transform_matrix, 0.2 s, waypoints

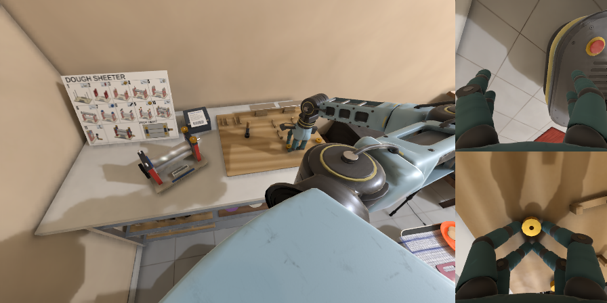R 217 -585 824, 0 0 -100, 64 -76 0, 27, tips 19 -21 131, 19 22 131, -19 8 131, -19 -6 131. L 92 290 374, 0 0 -100, 0 -100 0, 112, tips 19 66 131, 19 -66 131, -19 -66 131, -19 66 131. Base. Head -44 52. Camera 104 -54 1355, 45 -43 -78, -70 -72 0
right matrix: 0.765 0.644 0.001 0.217 0.644 -0.765 -0.003 -0.585 -0.002 0.003 -1.000 0.824; gripper: 0.027; thumb: 0.019 -0.021 0.131; index: 0.019 0.022 0.131; middle: -0.019 0.008 0.131; ring: -0.019 -0.006 0.131
left matrix: 1.000 -0.001 -0.002 0.092 -0.001 -1.000 0.003 0.290 -0.002 -0.003 -1.000 0.374; gripper: 0.112; thumb: 0.019 0.066 0.131; index: 0.019 -0.066 0.131; middle: -0.019 -0.066 0.131; ring: -0.019 0.066 0.131
base: 0.000 0.000 0.000
head: -0.774 0.899

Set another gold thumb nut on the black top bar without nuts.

right gripper: 0.005; thumb: 0.019 -0.009 0.127; index: 0.019 0.005 0.125; middle: -0.019 -0.007 0.123; ring: -0.019 0.009 0.123
left matrix: 1.000 -0.001 -0.001 0.092 -0.001 -1.000 0.003 0.290 -0.001 -0.003 -1.000 0.374
